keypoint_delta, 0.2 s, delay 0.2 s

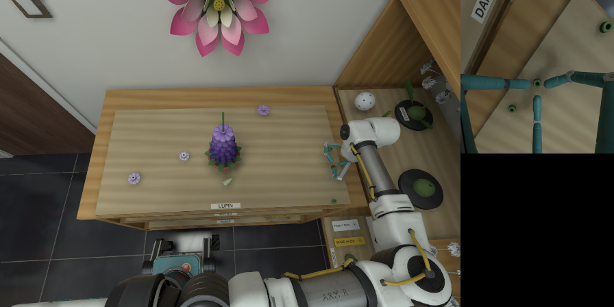R 435 816 304, 0 100 0, -99 0 -15, 25, tips 0 -19 168, 16 10 168, -17 10 167. Base. Camera 1587, 2 91 40, 100 -2 0

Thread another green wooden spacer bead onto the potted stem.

R500524499499500501499500501i500500500m500499500 B500500500
